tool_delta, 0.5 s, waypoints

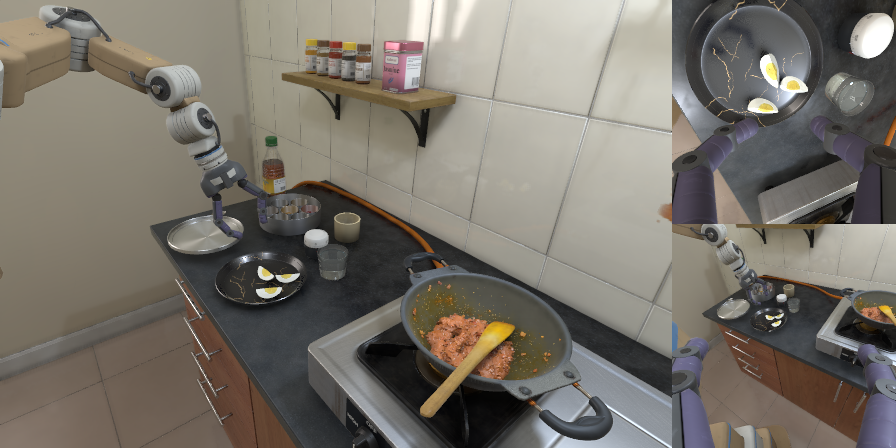R -253 128 165, 29 35 89, 93 13 -35, 126, tips 0 -74 146, 0 74 147. L -181 403 755, 38 93 2, 79 -33 51, 45, tips 0 31 146, 0 -30 147. Camera 557, 0 47 88, 100 -1 0

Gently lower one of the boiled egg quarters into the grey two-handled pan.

R500500500500500500500 L519502545512511473501t500500500i500500500
